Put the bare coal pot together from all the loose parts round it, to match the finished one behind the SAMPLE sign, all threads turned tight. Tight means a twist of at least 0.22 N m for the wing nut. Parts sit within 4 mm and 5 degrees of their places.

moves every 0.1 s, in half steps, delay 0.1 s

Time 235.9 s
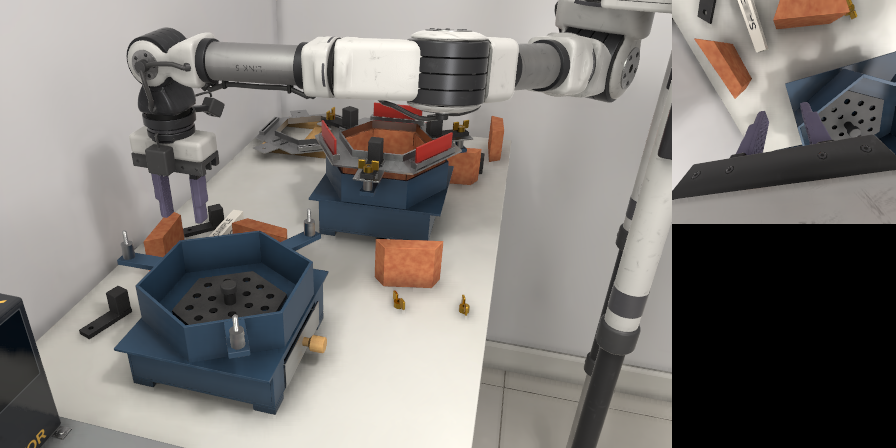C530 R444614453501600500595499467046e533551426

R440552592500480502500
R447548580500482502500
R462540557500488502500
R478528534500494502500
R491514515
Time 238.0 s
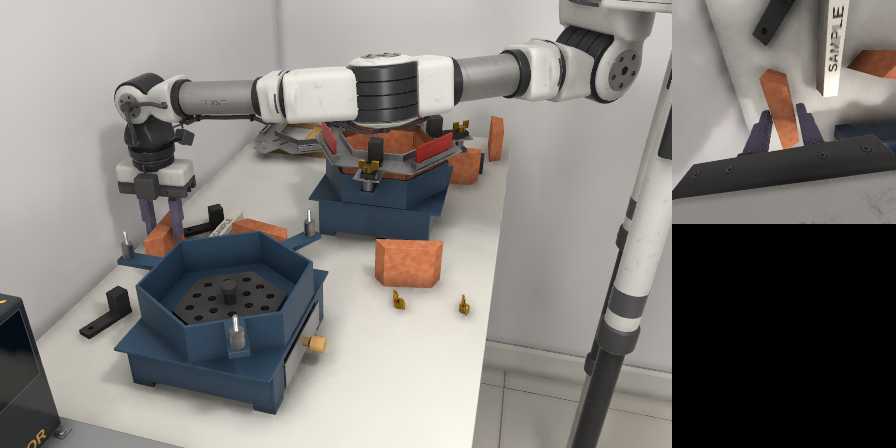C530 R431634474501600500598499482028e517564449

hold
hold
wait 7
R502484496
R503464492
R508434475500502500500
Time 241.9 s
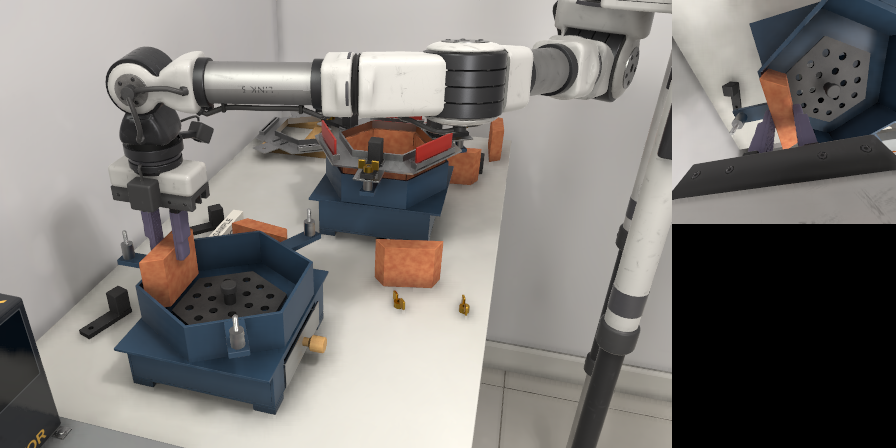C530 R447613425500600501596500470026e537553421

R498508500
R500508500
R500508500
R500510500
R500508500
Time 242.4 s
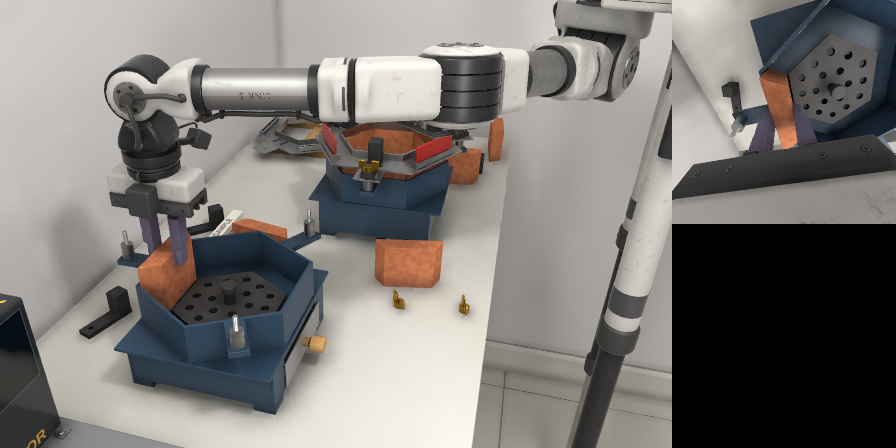C530 R446615425500600500596500470026e536554422

hold
hold
R500498500
hold
hold
hold
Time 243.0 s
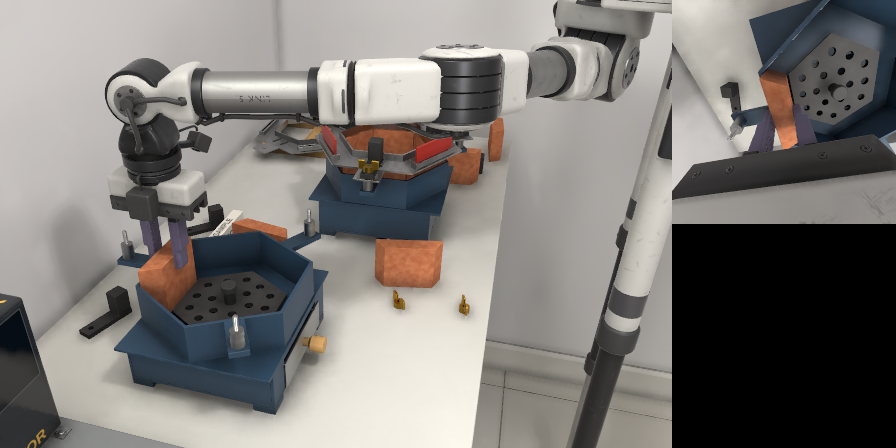C530 R446616425500600500596500470026e536554422

R500500500500500500510
hold
hold
hold
R500496500
R500482500
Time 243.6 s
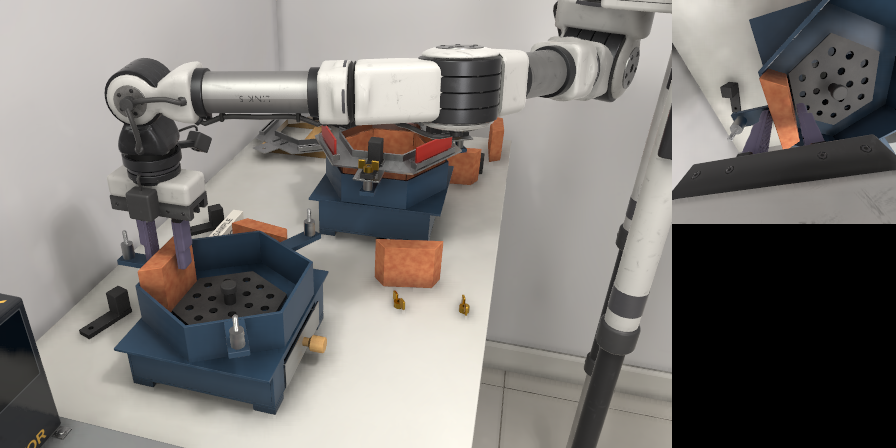C530 R446616425500600500596500470036e536554422

R502462504500498498510
R507438512500492500500
R512432523500482500500
R523452544500462500500
R535484566500446500500
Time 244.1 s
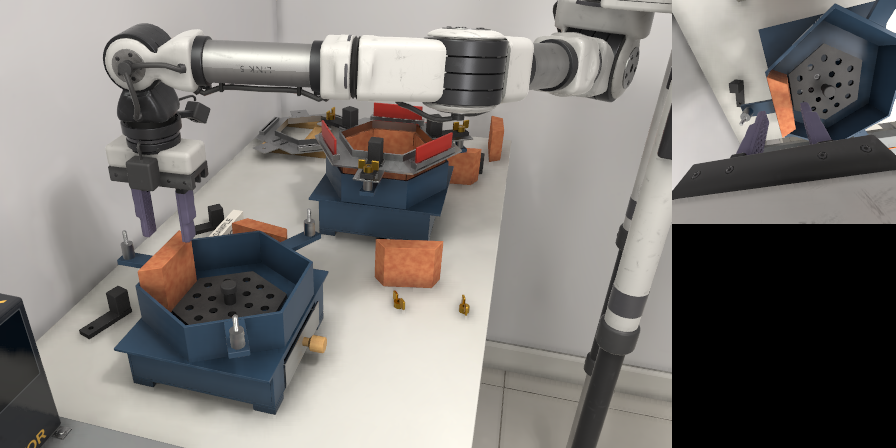C530 R447605427501600500597499477046e537548422

R542518579500434500500
R546540585502428500500
R546552589502426500500
R546556589500426500500
R546558589500426500500
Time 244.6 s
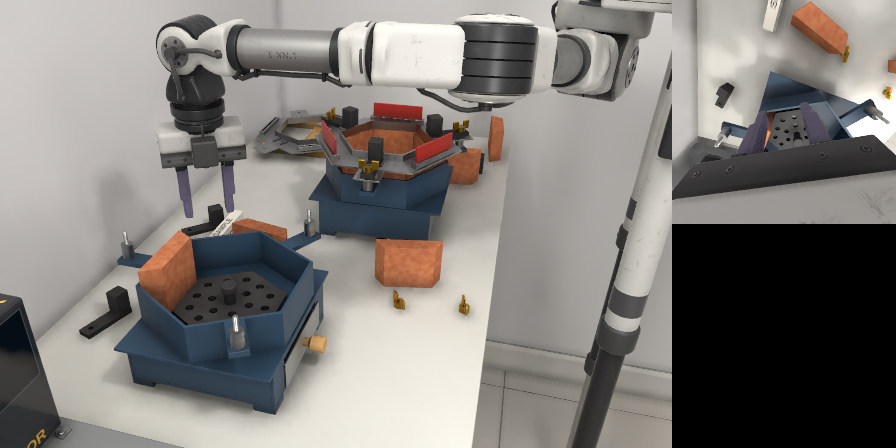C530 R458609447500600500594500534046e543545417

R546556587502428500500
R544554579502432500500
R537550568500442500500
R525540548500458500500
R516528531502476500500
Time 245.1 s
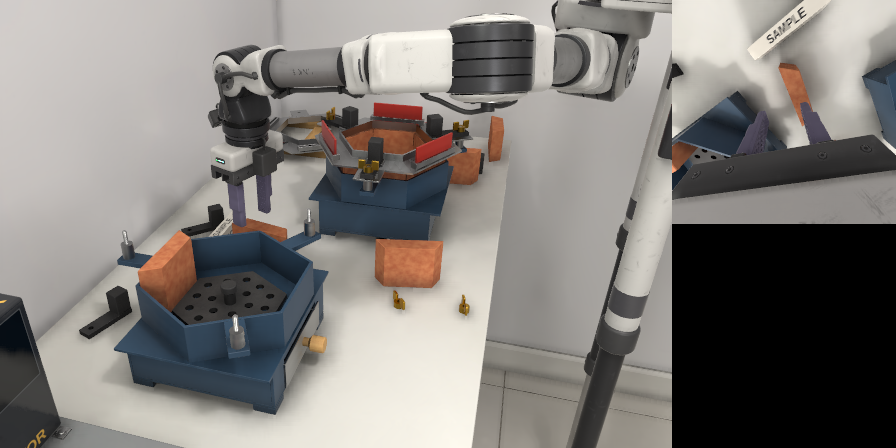C530 R470623468500600499557501582046e542546418

R507514514502488500500
hold
hold
R500508498500502498500
R502518498
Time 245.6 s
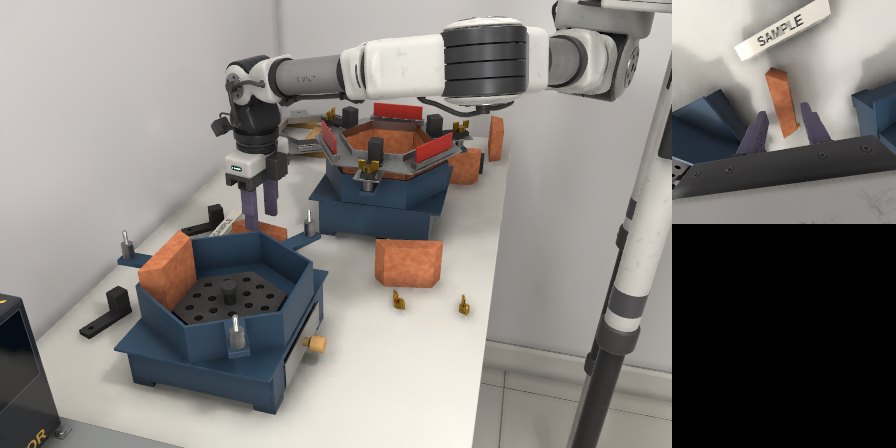C530 R472627472500600500547500588046e541546418

R502526500
R502528500
R500524500
R500518500
hold
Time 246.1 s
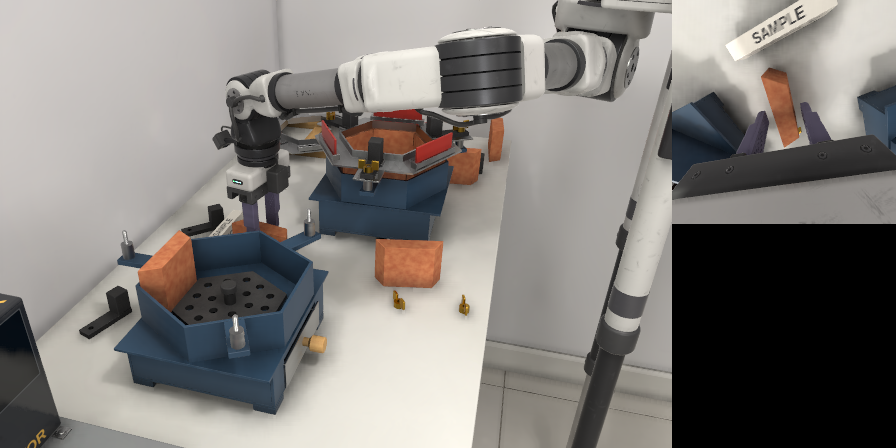C530 R472633472501600500548500588046e540549418

hold
R500500500
R500500500500500500460
R500500500500500500460
R500500500500500500460
hold
R500500500500500500470
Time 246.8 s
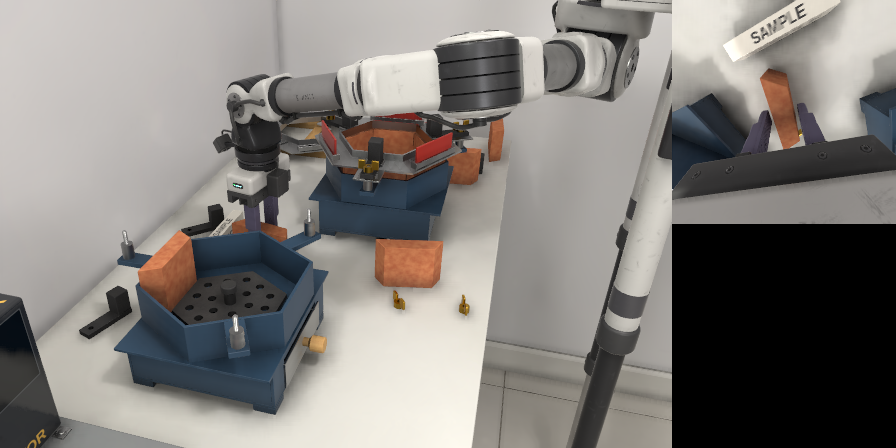C530 R472634472501600500548500588030e540550418

hold
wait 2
R500480496500498500500
R499456490
R498422478500494500500
R499398464500488500500
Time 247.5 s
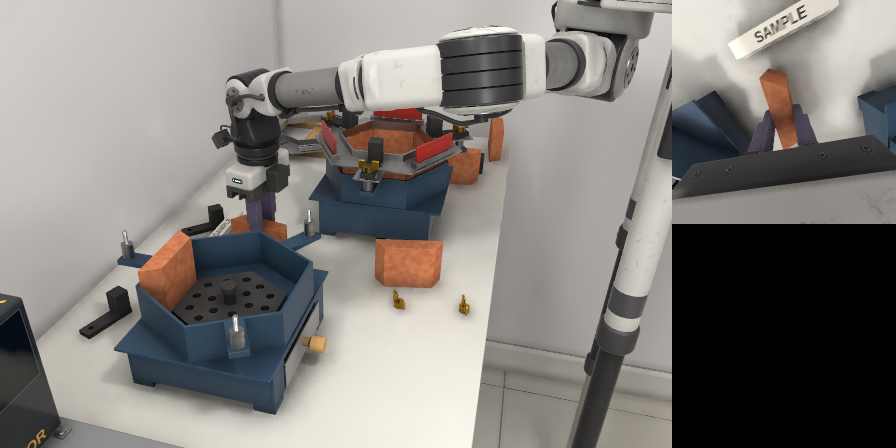C530 R472630471501600500547500588026e541548418

R498384446500484500500
R499386434500480500500
R498400420500476500500
R500420408500472500500e538492477
R498450390500468500500e536514471
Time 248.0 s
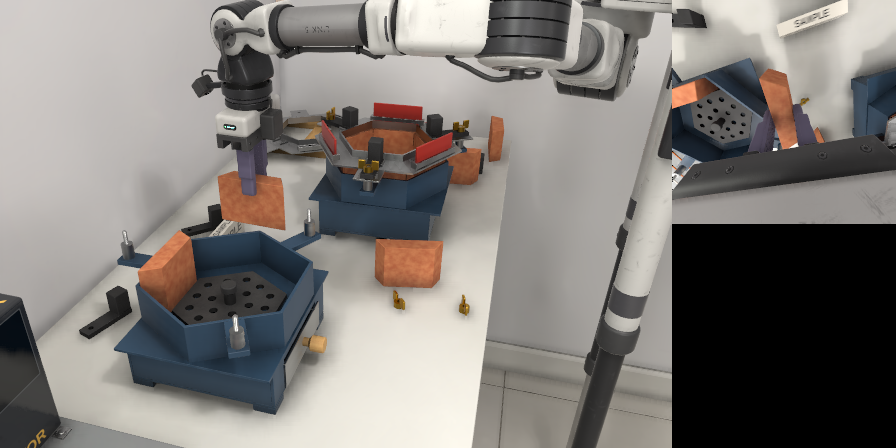C530 R472603456501600500533500594026e551535415

R497478376500464500500
R497494368500462500500
R497502366500460500500
R497508368500460500500
R497518378498464500500
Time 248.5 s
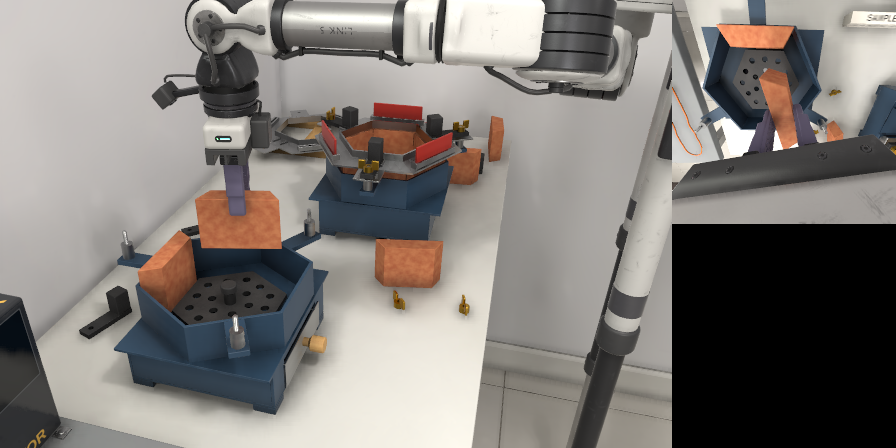C530 R471597424501600501501499600026e559538409

R497538404498472500500
R497556434498482500500
R498560466498490500500
R499548488
R500526500
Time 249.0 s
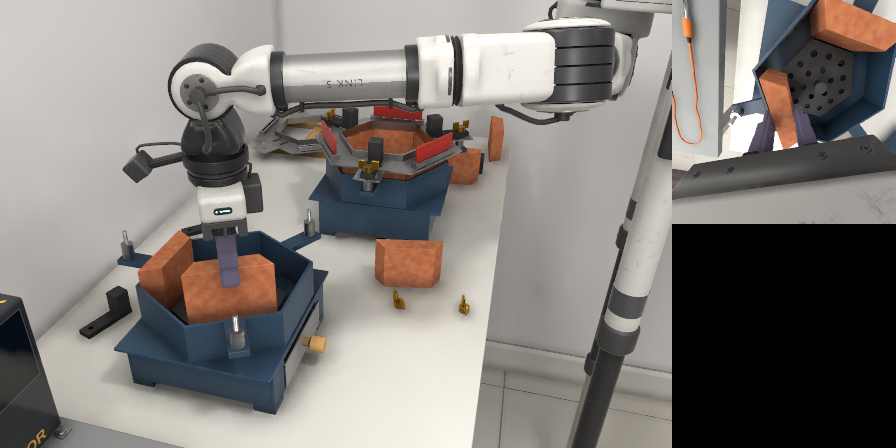C530 R470608402501600500478500598026e559545407

hold
R500498500
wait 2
R502500496
R503502492
R503502490
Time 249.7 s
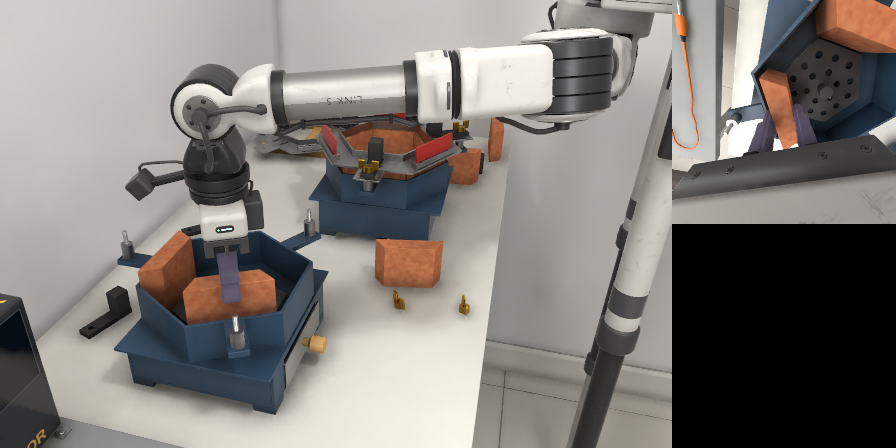C530 R470612402501600500478500598026e559546406

R503502490
R503502490
R503502490
R501504492
R502506496
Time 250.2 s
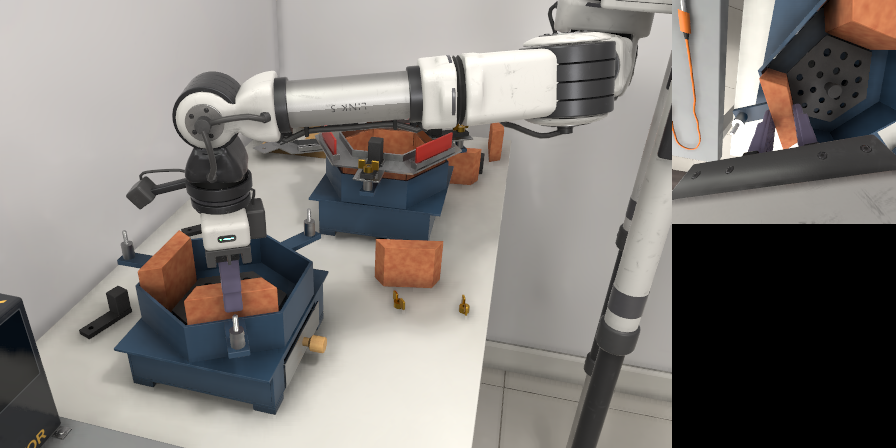C530 R471613399501600500478500598026e560547406

R500508498
R500510498
R500510498
R502510500
R502506500
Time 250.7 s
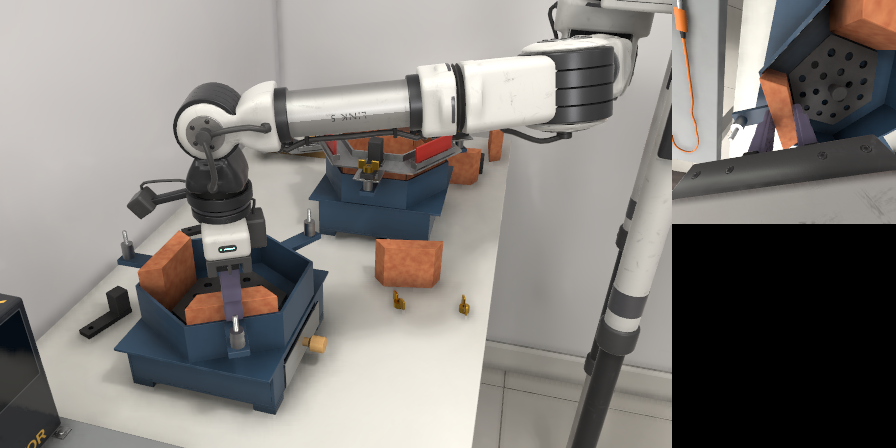C530 R471616399501600500478500598026e560549405

hold
hold
R500498500
hold
hold
hold
R500500500500500500510
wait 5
